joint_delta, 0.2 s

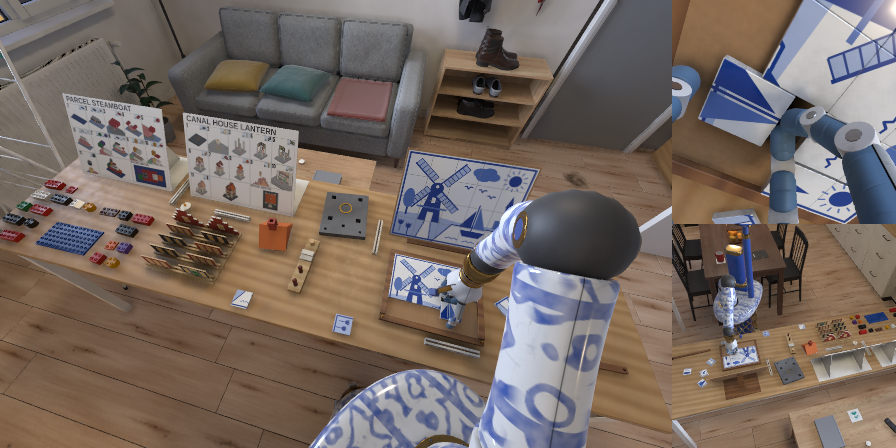R joints -36 42 -13 116 21 25 -23, 428 171 26, -1 -1 -100, 87 50 -1, 39, tips 0 -69 147, 6 3 146, -6 3 146. Torso joints 533. Base. Head 45 54. Camera -8 203 788, 42 42 -81, 71 -71 0

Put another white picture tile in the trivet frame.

R500501500500500500500486t500498500i496498498m505499498 B500500500
